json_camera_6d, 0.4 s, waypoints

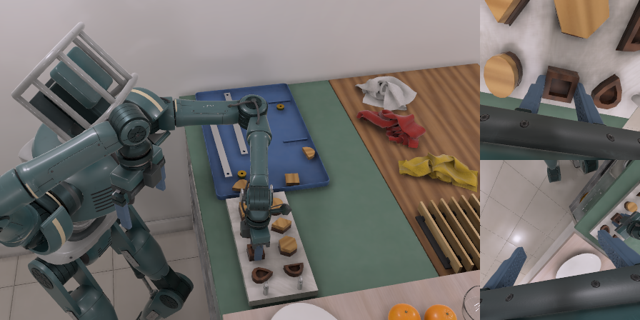R -199 89 1075, 0 73 68, 47 -60 65, 110. L 46 253 1477, -2 74 67, 19 67 -72, 43. Base. Camera 1239, 0 -73 -68
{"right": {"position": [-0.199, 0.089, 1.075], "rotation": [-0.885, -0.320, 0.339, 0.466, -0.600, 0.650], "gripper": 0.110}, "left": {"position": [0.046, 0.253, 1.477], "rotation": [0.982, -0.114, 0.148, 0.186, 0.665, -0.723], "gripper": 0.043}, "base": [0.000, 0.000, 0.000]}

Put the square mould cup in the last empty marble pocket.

{"right": {"position": [-0.199, 0.089, 1.075], "rotation": [-0.885, -0.320, 0.339, 0.466, -0.600, 0.650], "gripper": 0.110}, "left": {"position": [0.046, 0.259, 1.482], "rotation": [0.982, -0.115, 0.147, 0.186, 0.665, -0.723], "gripper": 0.033}, "base": [0.000, 0.000, 0.000]}
